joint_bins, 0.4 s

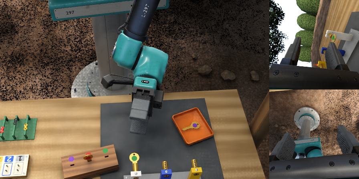R joints -16 12 110 -21 65 27, 504 -246 334, 0 0 -100, 0 -100 0, 94. L joints -18 58 100 -2 -60 -108, 788 -10 148, 93 -36 0, 0 0 -100, 55. Camera 1164 -86 793, -59 10 -80, 17 98 0

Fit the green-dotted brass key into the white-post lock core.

128 128 128 128 128 128 255 126 120 136 128 129 128 254
